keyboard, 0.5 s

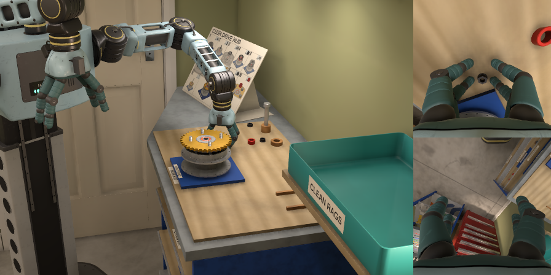R -277 414 1046, 0 100 0, 72 0 69, 112, tips 19 -66 131, 19 66 131, -19 66 131, -19 -66 131. L 52 759 1627, 1 100 7, 98 0 -22, 28, tips 19 22 131, 19 -22 131, -19 -22 131, -19 23 131. Base. Camera 785, 0 41 91, 100 0 0

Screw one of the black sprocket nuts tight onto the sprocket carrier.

L> x16 thumb 0 -9 0 index 0 9 0 middle 0 7 0 ring 0 -7 0
